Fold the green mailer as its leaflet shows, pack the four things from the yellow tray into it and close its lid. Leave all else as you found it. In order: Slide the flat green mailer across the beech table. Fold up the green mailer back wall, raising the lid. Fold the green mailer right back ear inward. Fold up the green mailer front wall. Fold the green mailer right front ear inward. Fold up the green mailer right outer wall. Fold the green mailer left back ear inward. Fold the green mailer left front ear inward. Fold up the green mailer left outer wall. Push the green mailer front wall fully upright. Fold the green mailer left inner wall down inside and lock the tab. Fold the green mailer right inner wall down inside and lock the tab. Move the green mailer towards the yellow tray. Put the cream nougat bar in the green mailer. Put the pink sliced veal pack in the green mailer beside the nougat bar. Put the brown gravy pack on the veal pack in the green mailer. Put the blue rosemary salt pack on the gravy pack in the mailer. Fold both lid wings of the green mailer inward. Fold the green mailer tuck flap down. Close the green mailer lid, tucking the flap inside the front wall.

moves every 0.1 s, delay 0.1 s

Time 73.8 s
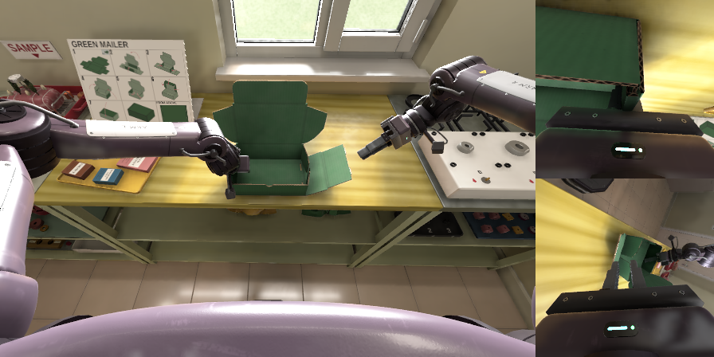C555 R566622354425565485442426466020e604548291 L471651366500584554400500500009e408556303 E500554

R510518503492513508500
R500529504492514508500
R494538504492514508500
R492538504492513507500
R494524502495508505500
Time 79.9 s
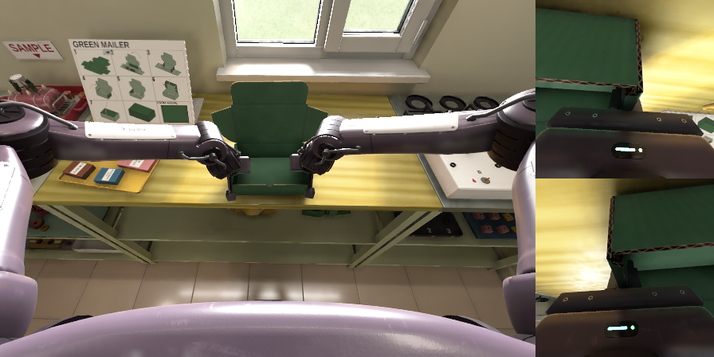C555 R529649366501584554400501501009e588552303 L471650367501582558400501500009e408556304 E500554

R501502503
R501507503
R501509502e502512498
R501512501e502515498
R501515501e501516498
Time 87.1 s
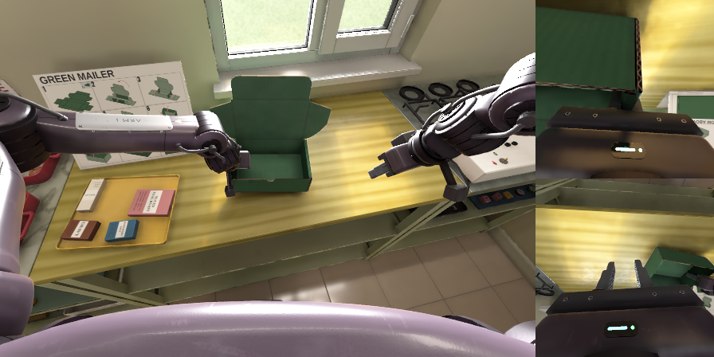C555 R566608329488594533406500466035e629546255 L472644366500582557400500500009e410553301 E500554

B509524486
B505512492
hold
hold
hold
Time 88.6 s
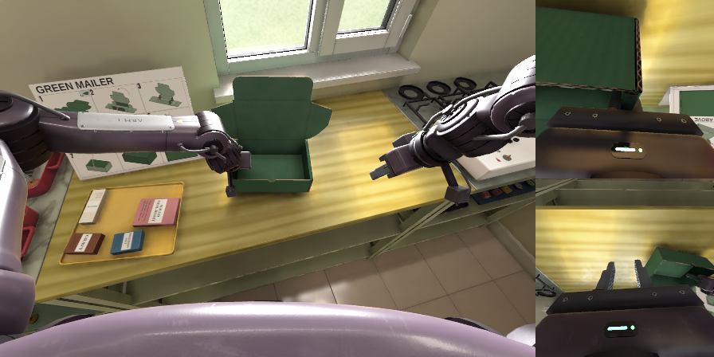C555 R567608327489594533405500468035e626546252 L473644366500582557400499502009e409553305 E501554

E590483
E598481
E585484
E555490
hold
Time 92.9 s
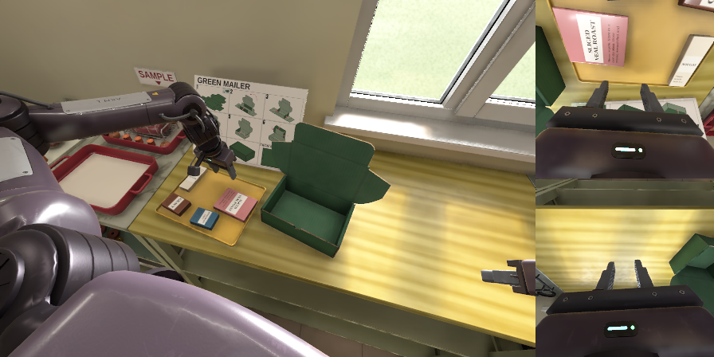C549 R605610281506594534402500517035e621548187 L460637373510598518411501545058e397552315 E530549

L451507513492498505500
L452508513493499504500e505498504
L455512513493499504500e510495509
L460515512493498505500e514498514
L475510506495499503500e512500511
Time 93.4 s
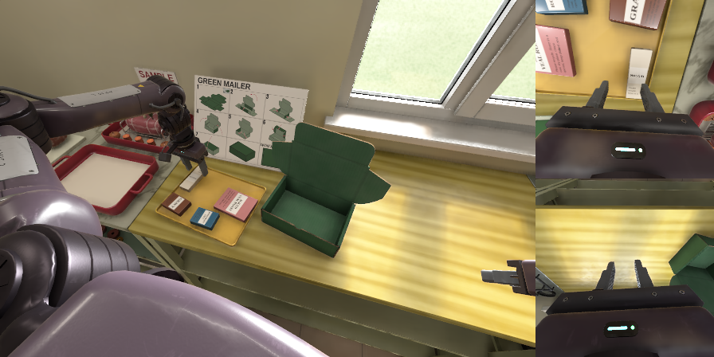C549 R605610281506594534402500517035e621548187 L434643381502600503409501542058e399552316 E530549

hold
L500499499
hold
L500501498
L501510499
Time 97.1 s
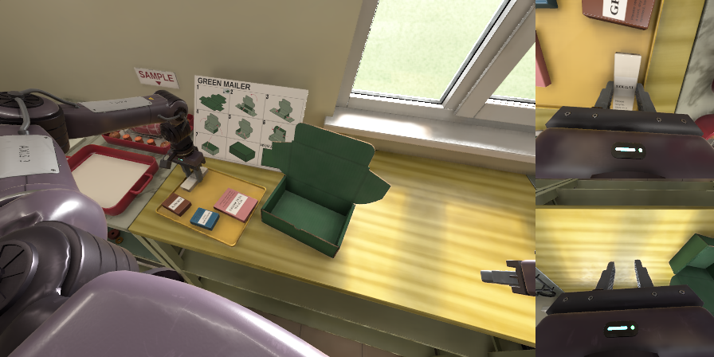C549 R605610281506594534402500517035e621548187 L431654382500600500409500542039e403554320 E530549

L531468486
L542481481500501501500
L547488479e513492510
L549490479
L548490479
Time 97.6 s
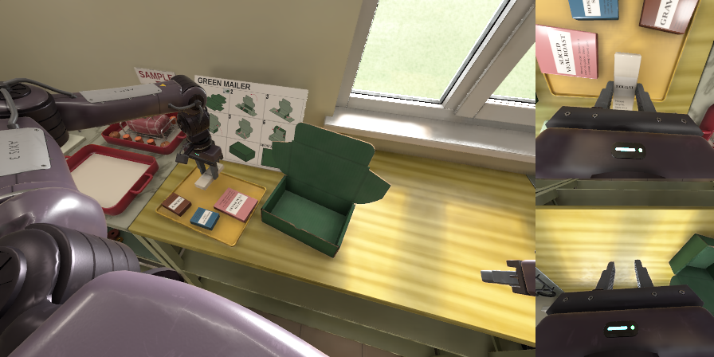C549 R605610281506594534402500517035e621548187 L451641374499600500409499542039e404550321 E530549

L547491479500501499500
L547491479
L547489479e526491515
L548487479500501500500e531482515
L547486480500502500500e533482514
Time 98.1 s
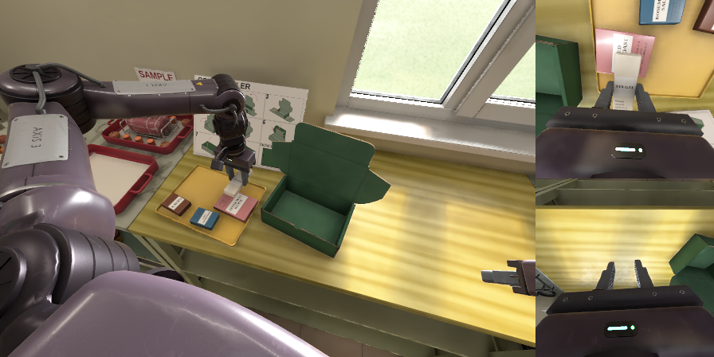C549 R605610281506594534402500517035e621548187 L477636363500600500410500543039e414547327 E530549

L547487480500503500500e535487513
L547490480e540486512
L548493481500502499500e542487510
L548496481500502499500e542491508
L546503481499503500500
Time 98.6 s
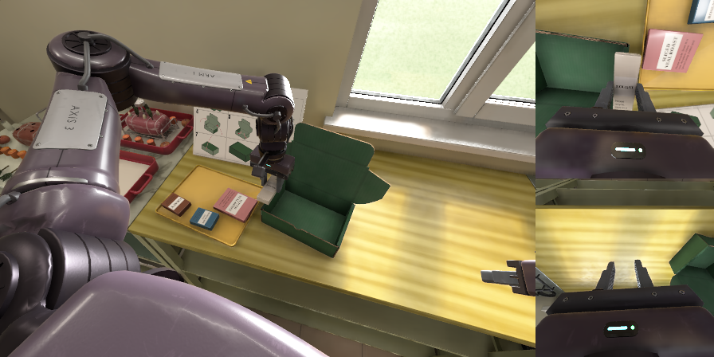C549 R605610281506594534402500517035e620548187 L503631352500600501412500547039e433539334 E530549

L541508482499503500500
L525506489
hold
L498499499
hold
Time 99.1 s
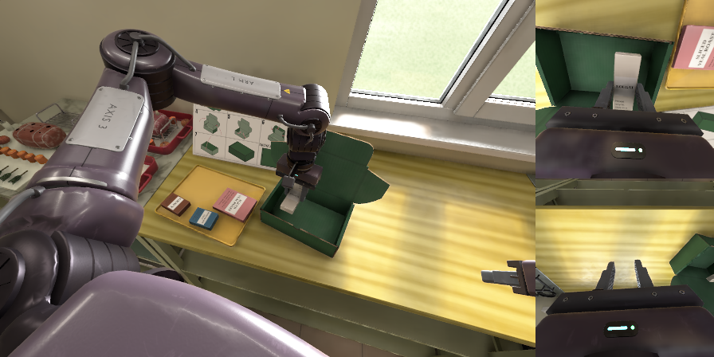C549 R604610281506594534402500517035e620548187 L518633347500600500413500550039e449539336 E530549

hold
hold
L499500501
L498500501
hold
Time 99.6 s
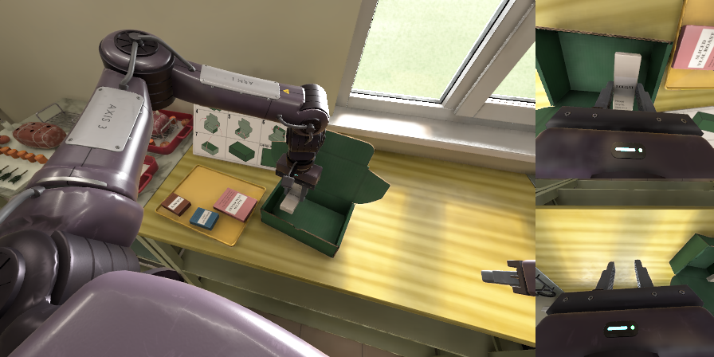C549 R604610281506594534402500517035e620548187 L518633347500600500413500550039e449539336 E530549

hold
hold
hold
L499516499
L499532499
L498539499
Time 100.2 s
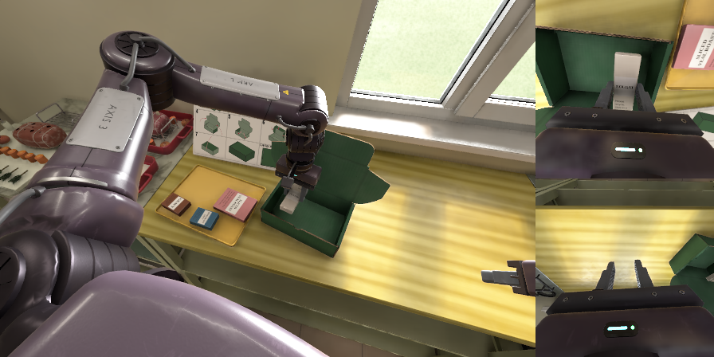C549 R604610281506594534402500517035e620548187 L518636347500600500413500550039e449541337 E530549

L499536500e511515502
L498529500e510511501
L499518499501500499514e505509501
L499508499e504507500
Le502502500
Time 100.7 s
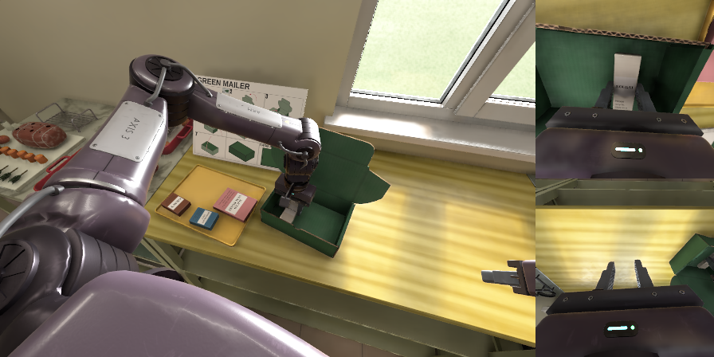C549 R604610281506594534402500517035e620548187 L517654347500600500413500550039e452549337 E530549

L499500500500500500500
L499500500
hold
hold
hold
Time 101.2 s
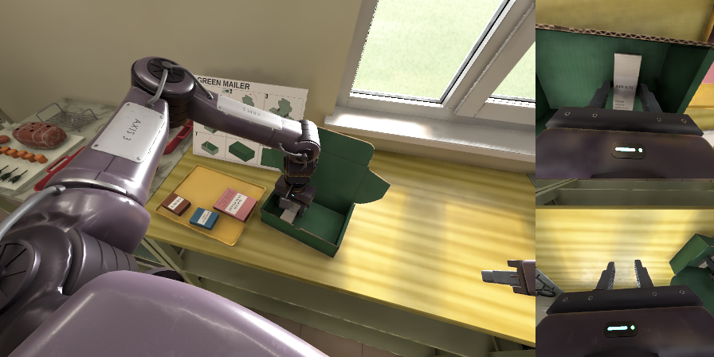C549 R604610281506594534402500517035e620548187 L517654347500600500413500550053e453549337 E530549

hold
L499478500
L499457500500500500540
L499451499500502500540
L498459498500505500540
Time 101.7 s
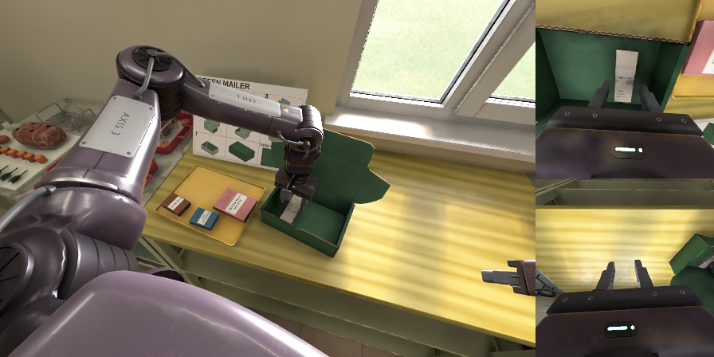C549 R604610281506594534402500517035e620548187 L517642347500600500413500550053e450544337 E530549

L495473500500510500540
L493486500500515500540e496490498
L489494501500517500532e495492498
L486496501500518500500e492494498
L483498501500518500500e490497498
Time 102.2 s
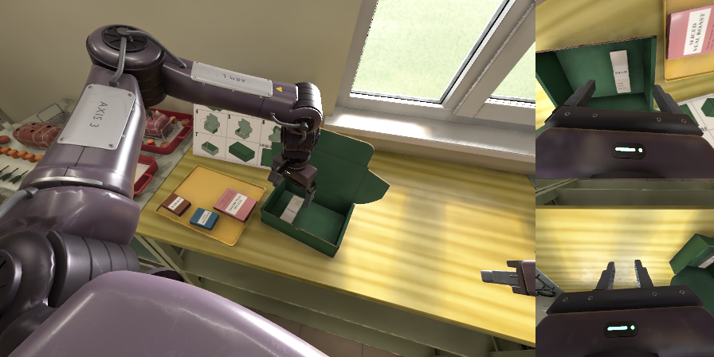C549 R604610281506594534402500517035e620548187 L514632347500600500428500569108e446537336 E530549

L482499502500517500500e488497498
L482501502500517500500
L482503502500518500500
L483504502500518500500
L485505501500517500500
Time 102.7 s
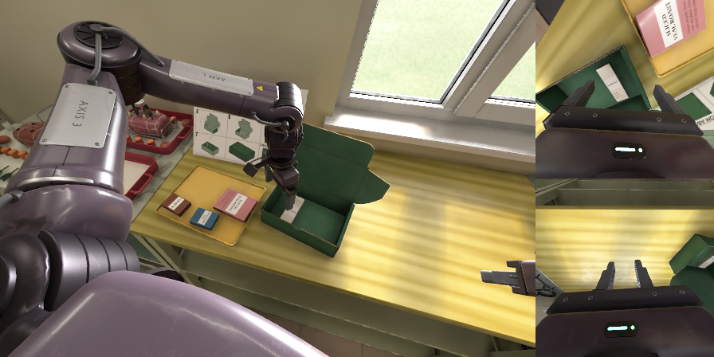C549 R604610281506594534402500517035e620548187 L505633349500600500456500590108e438536334 E530549

L487505501500517500500
L487506501500517500500
L485506502500517500500
L483506502500518500500e492498497
L478506503500518500500e486501496
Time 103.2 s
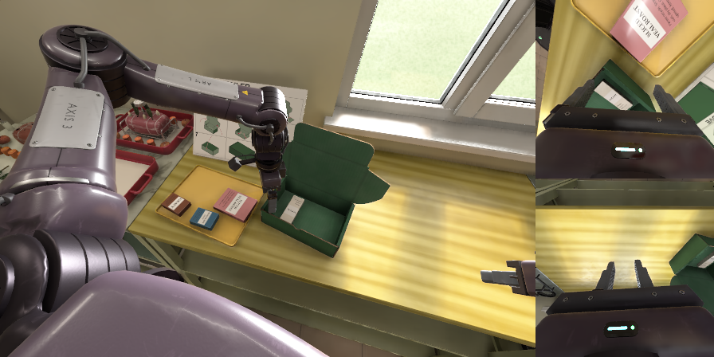C549 R604610281506594534402500517035e620548187 L497636350500600500487500599108e432537333 E530549

L472506504501517500500e478510495
L466507505500517500500e473512493
L463507505500518500500
L465508504500518500500e474512490
L468510504500517500500e478515491
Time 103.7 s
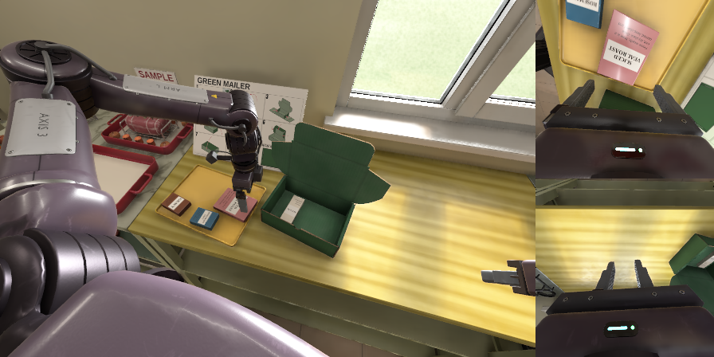C549 R605610281506594534402500517035e620548187 L481640353500600500521500598108e419540329 E530549

L475512503500517500500
L483511502501516500500
L492507500501510501500
L498502500
L500499499500501500500
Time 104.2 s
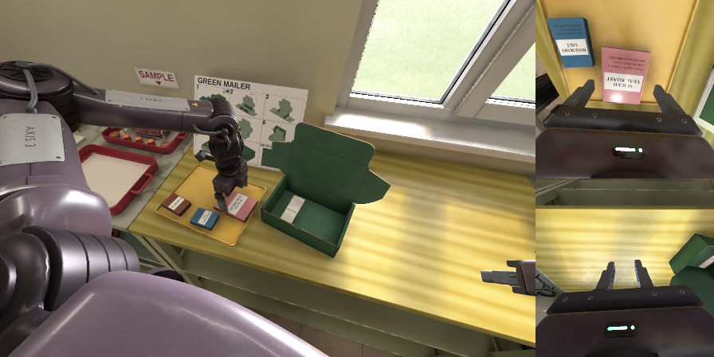C549 R605610281506594534402500517035e621548187 L472646354500600500545500589108e411545325 E530549

hold
hold
hold
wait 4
L499512497e503508503
L498523496e501516503
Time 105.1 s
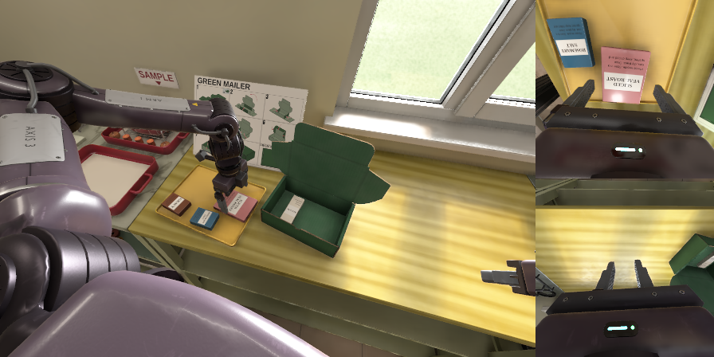C549 R605610281506594534402500517035e620548187 L472645354500600500545500589108e411545325 E530549

L498523497e502517503
L499517499e503514503
L500509499
hold
hold
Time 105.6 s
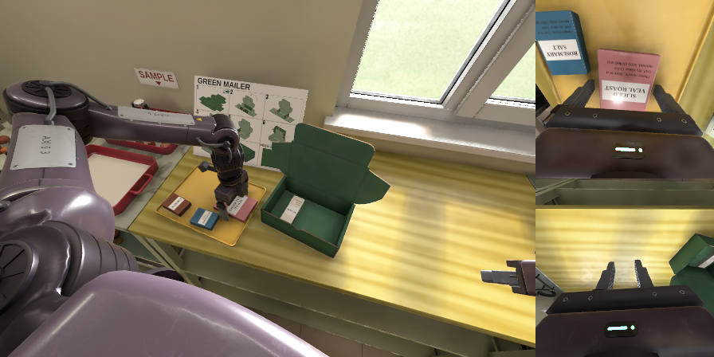C549 R605610281506594534402500517035e621548187 L471656353500600500545500589108e411553326 E530549

L499498499500500500497
L499499499
hold
L500500500500500500497
L500499499
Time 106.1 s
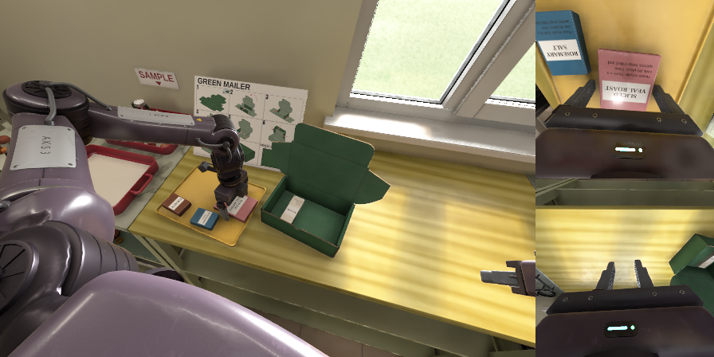C549 R605610281506594534402500517035e621548187 L471656353500600500545500589105e411553326 E530549

L500499499500501500497
hold
L499499499501500500497
hold
L500499499500500500497
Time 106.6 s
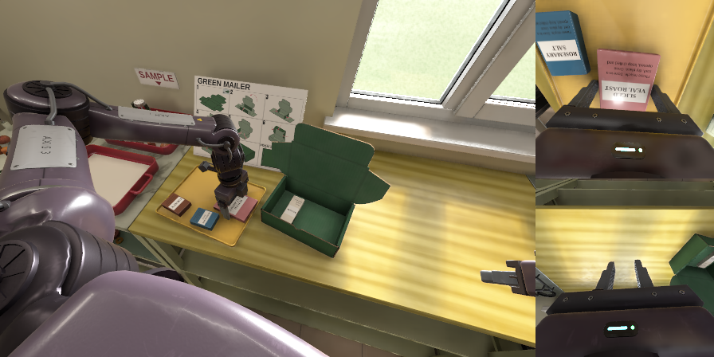C549 R605610281506594534402500517035e620548187 L471656353500600500546500589096e411553326 E530549

hold
L500500499500500500497
hold
L499500499500500500497
hold
hold
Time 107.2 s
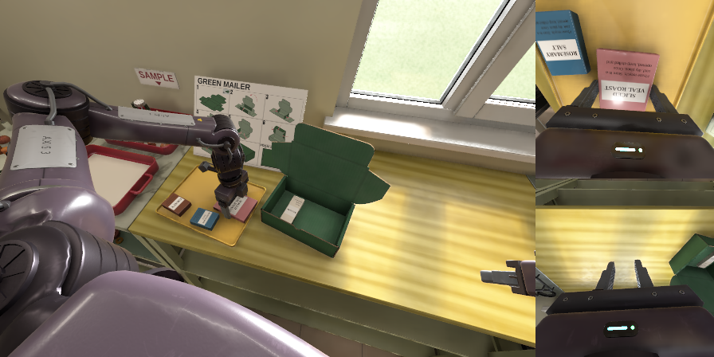C549 R605610281506594534402500517035e620548187 L471656353500600500546500589089e411553327 E530549

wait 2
L503479497500496500500
L509460494500491500500
L519459489500487500500
L526469484500483500500
L529478486500481500500e519487510
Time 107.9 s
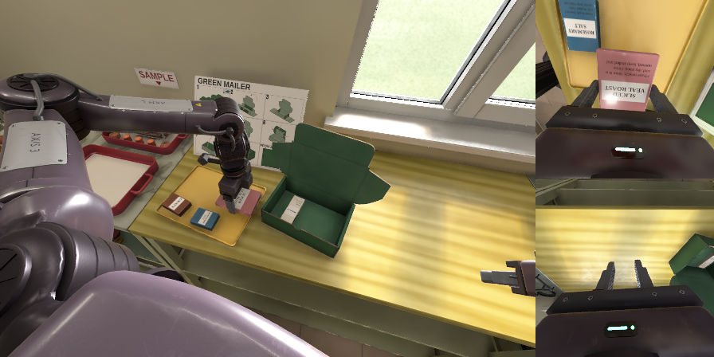C549 R605610281506594534402500517035e621548187 L477642350500600500532500595089e411550326 E530549

L527484489500481500500e522483510
L525487491500481500500e523488510
L524490492500481500500e522488509
L523493494499481499500e526488508
L524493496500481499500e525490507
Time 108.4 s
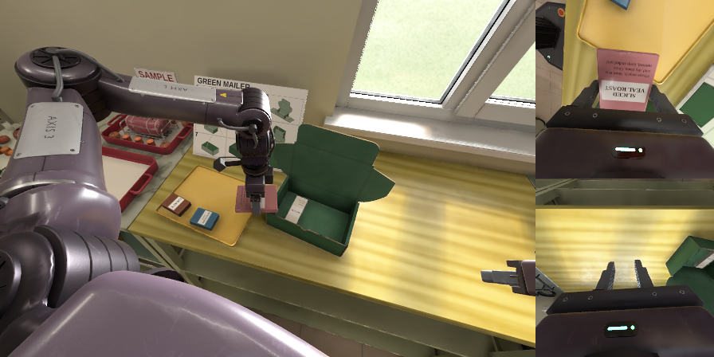C549 R605610281506594534402500517035e620548187 L491635345500600500496500600089e422543331 E530549

L526494496500481500500
L528495495500481500500e530493507
L531496494500481500500e533491506
L533496494500481500500e534493505
L534497493500481499500
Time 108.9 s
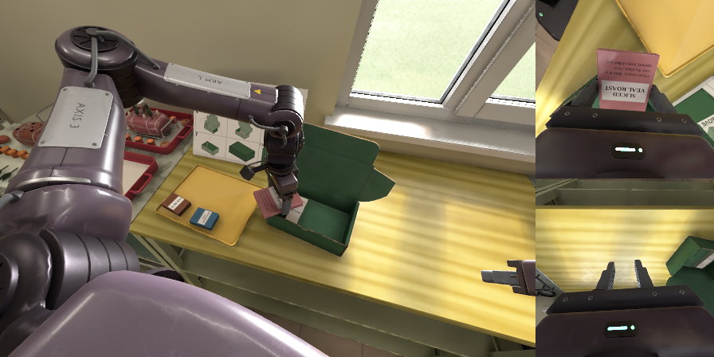C549 R605610281506594534402500517035e620548187 L507632342500600500460500592089e436537334 E530549

L536497492500481499500
L536498491500481500500
L535499491500481500500
L533501492500481500500
L530503492500482499500
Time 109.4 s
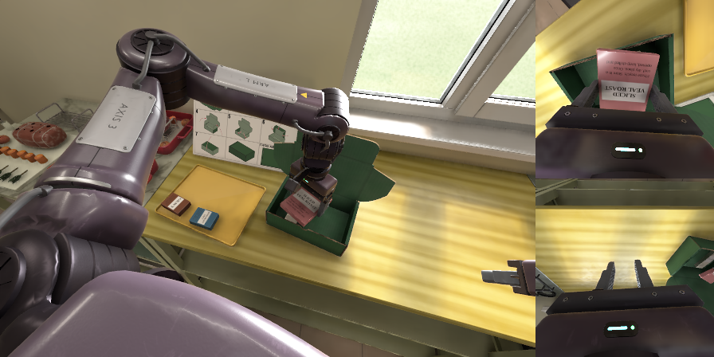C549 R604610281506594534402500517035e620548187 L527631338500600500430500572089e455539336 E530549

L522506493501482499500e524507498
L514507495501482500500e519506498
L506505497500489500500
hold
hold
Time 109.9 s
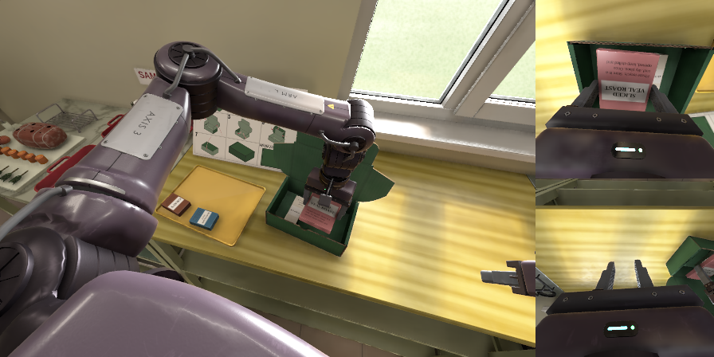C549 R604610281506594534402500517035e620548187 L536635336500600500413500550089e466543335 E530549

L498499500
hold
hold
L498499500
hold
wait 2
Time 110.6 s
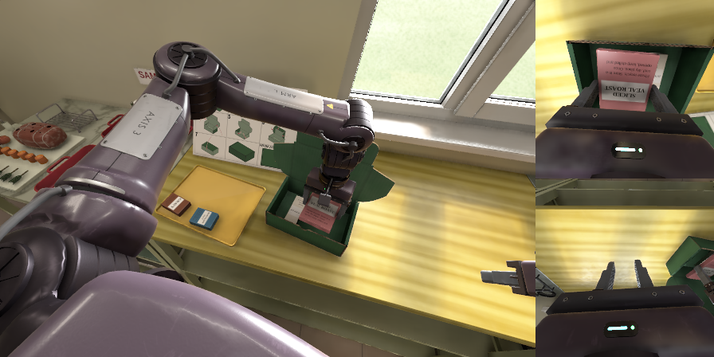C549 R604610281506594534402500517035e620548187 L536635336500600500413500550089e466543335 E530549

L507513502500497500500
L515528505500494500500
L512537504
L504538501
L498531500e507515499
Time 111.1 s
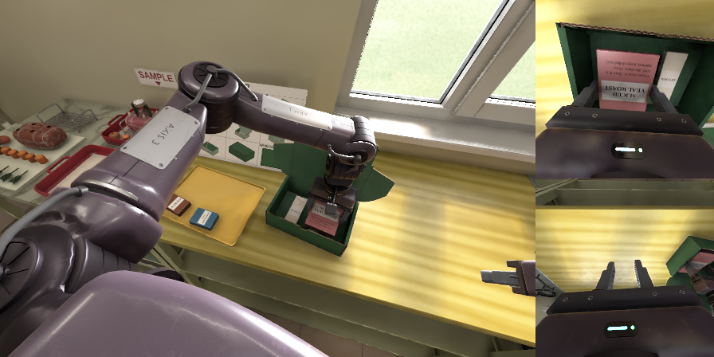C549 R604610281506594534402500517035e620548187 L541648338499600500411500545089e472549334 E530549

L497520499500500499514
L498509499
hold
hold
hold
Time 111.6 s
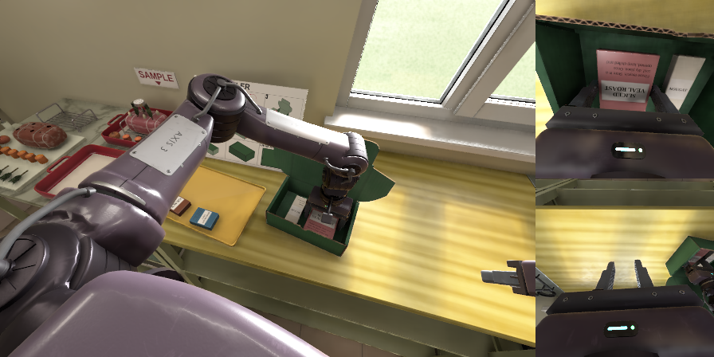C549 R604610281506594534402500517035e620548187 L541656338500600500411500545100e474554334 E530549

hold
hold
hold
L499476500
L498453500500500500497
L494446500e490470500
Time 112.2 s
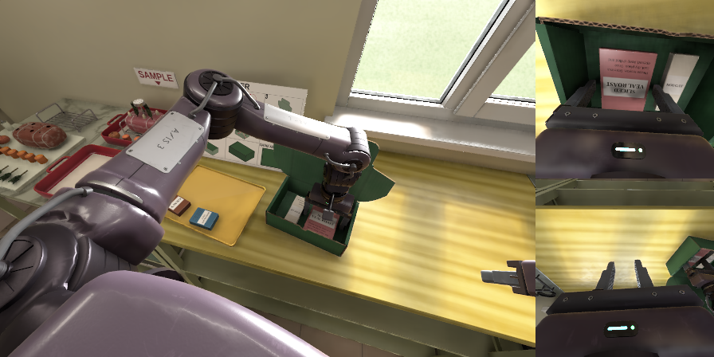C549 R604610281506594534402500517035e620548187 L541649338500600500411500545103e473552334 E530549

L486453500
L469469503
L453486505500500500497e458484504
L445496506e453487502
L444499506e453493499
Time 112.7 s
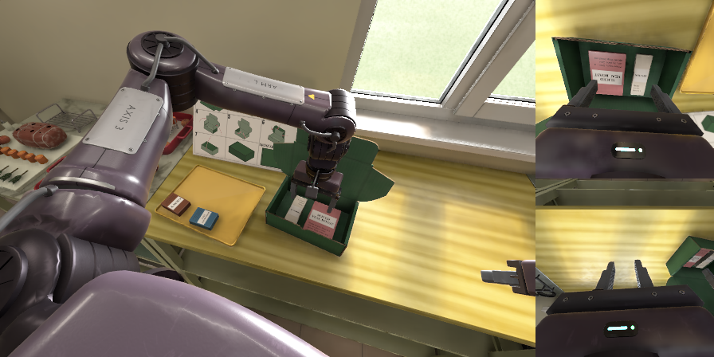C549 R604610281506594534402500517035e620548187 L526632340500600500411500546097e458540336 E530549

L444502505
L446503505500501500500
L446506505
L446508506500501501500e454506488
L446509506500501501500e457507485
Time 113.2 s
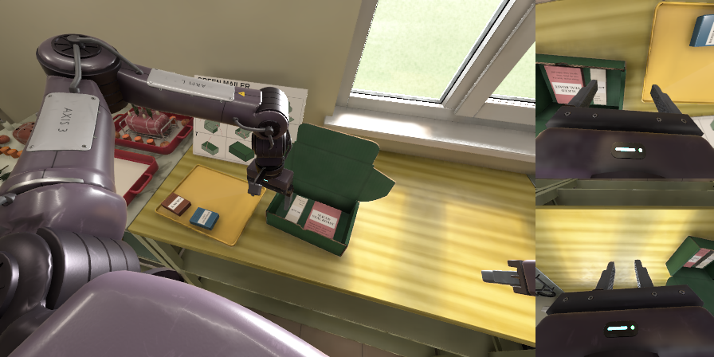C549 R605610281506594534402500517035e620548187 L496634343501600500411500546097e430539333 E530549

L446509507e458510482
L446507507500501500500e455516477
L446505506
L446505507
L447504507500501501500
